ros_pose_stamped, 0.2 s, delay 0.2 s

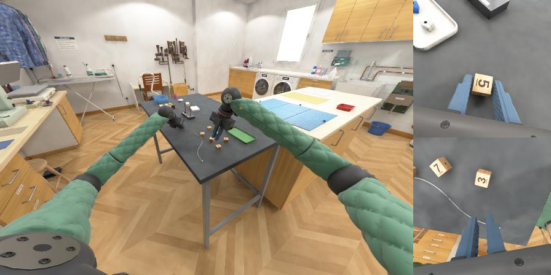R 712 232 984, -9 27 -96, -32 -92 -23, 12. L 884 557 899, 68 4 -73, 6 -100 0, 31. Camera 146 41 1347, 78 33 -53, 39 -92 0
right_pose: {position: {x: 0.7116, y: 0.2319, z: 0.9841}, orientation: {x: -0.977, y: 0.154, z: 0.068, w: 0.129}}
right_gripper: {position: 0.0123}
left_pose: {position: {x: 0.8840, y: 0.5569, z: 0.8988}, orientation: {x: -0.930, y: -0.026, z: -0.367, w: 0.013}}
left_gripper: {position: 0.0315}

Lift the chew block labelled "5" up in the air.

right_pose: {position: {x: 0.7115, y: 0.2320, z: 0.9842}, orientation: {x: -0.977, y: 0.153, z: 0.068, w: 0.129}}
left_pose: {position: {x: 0.8838, y: 0.5568, z: 0.9036}, orientation: {x: -0.930, y: -0.027, z: -0.366, w: 0.012}}
left_gripper: {position: 0.0003}
